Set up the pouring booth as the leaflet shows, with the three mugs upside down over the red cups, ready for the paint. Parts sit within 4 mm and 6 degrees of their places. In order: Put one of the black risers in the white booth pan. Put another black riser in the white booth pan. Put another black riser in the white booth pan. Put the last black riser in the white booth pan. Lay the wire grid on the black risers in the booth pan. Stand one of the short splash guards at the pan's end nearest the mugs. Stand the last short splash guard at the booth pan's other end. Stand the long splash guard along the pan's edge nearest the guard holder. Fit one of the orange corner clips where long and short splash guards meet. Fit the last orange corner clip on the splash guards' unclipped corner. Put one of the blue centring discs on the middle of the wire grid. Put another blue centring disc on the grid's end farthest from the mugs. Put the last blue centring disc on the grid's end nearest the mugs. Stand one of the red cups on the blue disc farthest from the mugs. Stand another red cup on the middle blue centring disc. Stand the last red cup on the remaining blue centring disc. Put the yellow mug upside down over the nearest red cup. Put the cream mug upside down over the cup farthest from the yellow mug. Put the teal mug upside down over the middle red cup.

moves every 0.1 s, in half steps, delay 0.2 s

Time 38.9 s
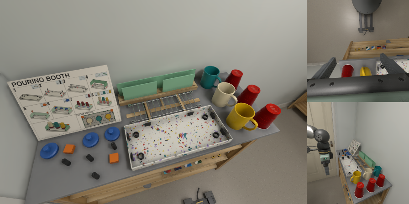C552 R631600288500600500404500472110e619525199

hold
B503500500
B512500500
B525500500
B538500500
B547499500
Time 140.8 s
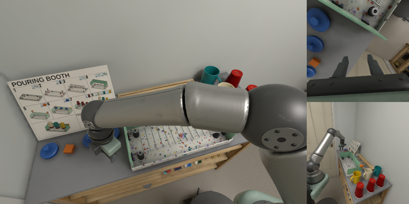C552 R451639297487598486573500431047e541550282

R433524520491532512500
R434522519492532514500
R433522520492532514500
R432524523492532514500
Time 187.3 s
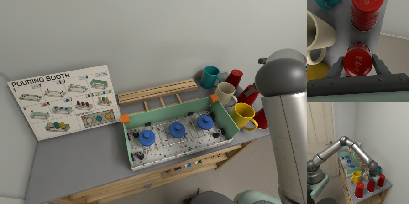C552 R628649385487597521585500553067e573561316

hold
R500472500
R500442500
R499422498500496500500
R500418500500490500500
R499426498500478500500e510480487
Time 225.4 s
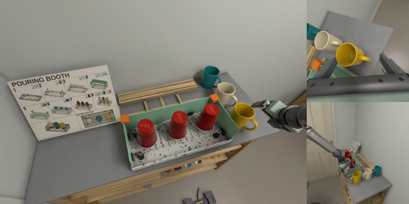C552 R615629337513577563580529448107e605529229

R515512509522436475500
R505514497522438479500e530508519
R495514484520442483500e536508516
R491512475519448488500e533508512
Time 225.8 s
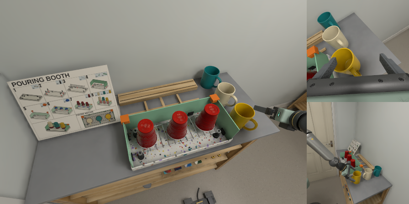C552 R620631342493564577599515497107e612531234

R487510471516454492500e530508510
R486508469514460496500e529508508
R487504471512466497500e525506506
R489502474511474498500e519504505
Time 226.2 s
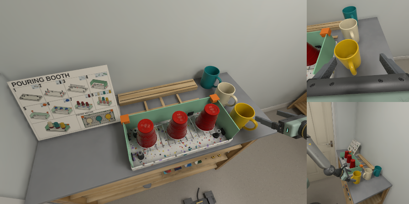C552 R618634336468555577593504536107e618532236

R490502480507482500500e514504503
R495502489503490501500
hold
R500500500500498500500
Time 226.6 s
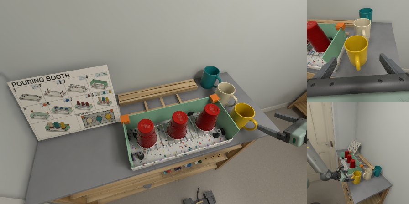C552 R615634331455550574586500552107e621533236

R500500500
hold
R500500500501500502500
R495510508508500505500
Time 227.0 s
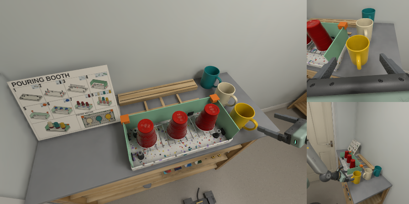C552 R615634331454550573585500553107e621533236

R491522515515502509500
R486532523523502514500
R483536527529502517500
R484540531532502518500
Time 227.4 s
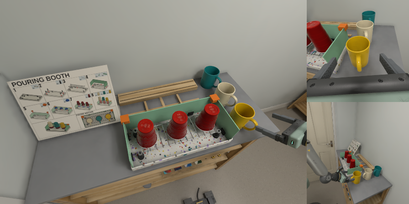C552 R614637333452542577585500552107e624538244

R482542532533502520500
R480542533530502519500
R479538534528502518500e500586580
R479528534522500512500e480568564
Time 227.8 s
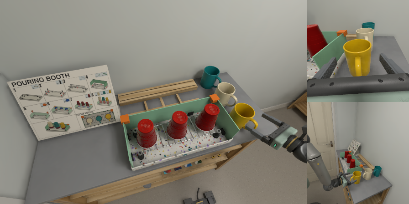C552 R610647340449516585586500551107e631554263

R477518535511500507500e478544541
R485506528505502504500e480522521
R486502520e480510513
R493500511e487504506
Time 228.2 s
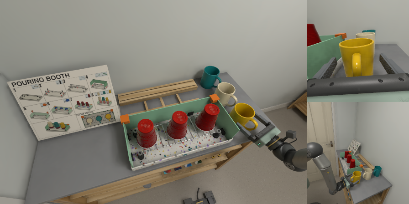C552 R605652347449500586586500551107e627565273

R498500504e494500501
hold
hold
R500500500500500500475
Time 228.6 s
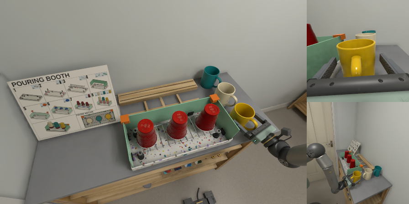C552 R604652349449500586586500551107e625565274

hold
hold
hold
hold
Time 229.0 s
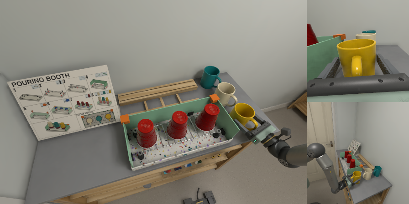C552 R604652349449500586586500551087e625565274

R500500500500500500494
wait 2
R505474492e478478490
R509450488e471458476
R505440485495500510500
R505448490490502522500
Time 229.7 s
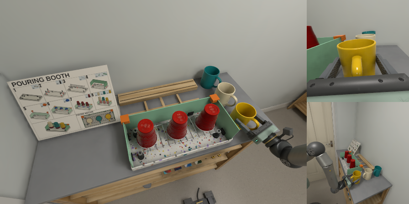C552 R605647348449500586586500551087e622561271

R505456492486502527500
R502464492484502531500
R502466492483504534500
R500466493483504534500
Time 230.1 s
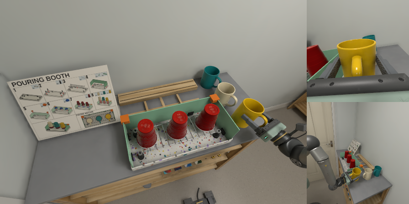C552 R606638346451500587585523548087e622553264

R500466493482502532500
R500468493484502531500
R498468492485504533500
R498468492483504534500
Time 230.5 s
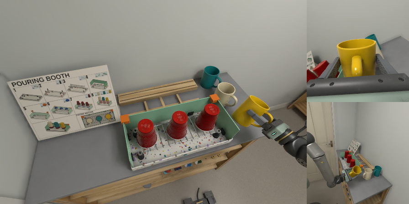C552 R606631344453500588577549541087e623547258

R496466493485502533500
R496468493485502533500
R493470493483504534500
R493468493483504534500
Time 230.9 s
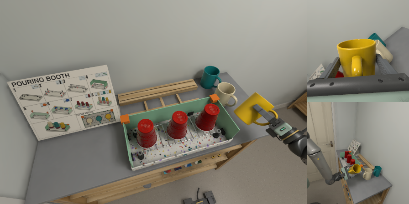C552 R605624342455500589562572532087e623542252

R489468493485502533500
R487470494485502533500
R485472495485504533500
R484472493486504534500
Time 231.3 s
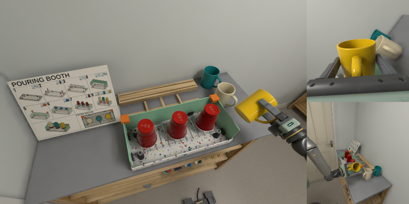C552 R603618341457500590542588520087e621538245

R481474493486502534500e498486473
R478476495486502534500e499486475
R477478498486502534500
R473480498486502534500
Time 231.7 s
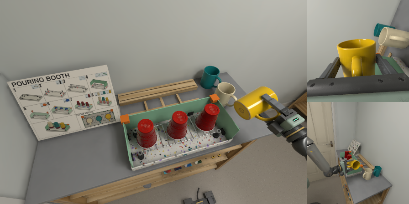C552 R599612340460500591518598508087e620534240

R473484498485502533500
R472486496486504534500
R470490497486504534500
R469490500486502534500
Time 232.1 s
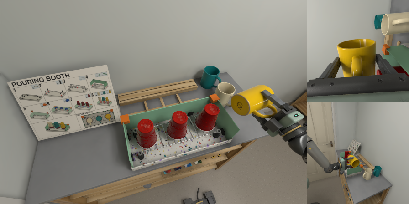C552 R593609339462500592493600497087e618532236

R469492500486502534500
R469496500488502533500
R468498501489502535500
R469498503487504536500
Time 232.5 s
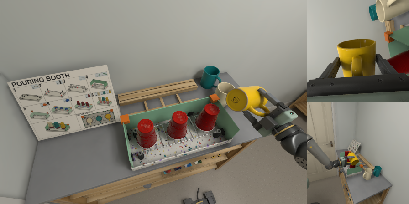C552 R586608339463501593467594486087e616532235

R468496501486504534500
R469496500488502533500
R469498500489502535500
R469500503489502535500
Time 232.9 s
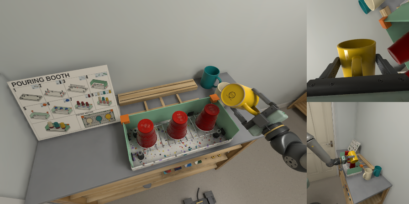C552 R579607340466501594444580479087e614532236

R468500501489502535500e502504511
R469500500489502535500e503506512
R471500502489504535500
R468502501489502535500
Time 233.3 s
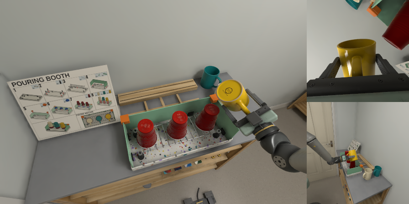C552 R572608340468501595424559474087e614533238

R469504500489502535500
R471504502490502534500
R468506501490502534500
R472508501490504534500
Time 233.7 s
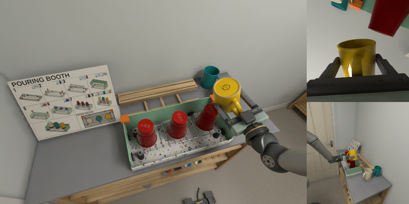C552 R565609340470501595411535471087e613534241

R477512500490504534500
R479516501491502531500
R487514501494500525500e509516525
R494512499497500518500e510514520
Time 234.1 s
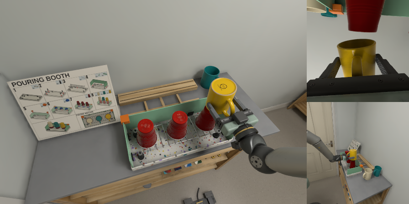C552 R560612341472501596404508472087e612537246

Re506508510
hold
R500498500500500500500
hold
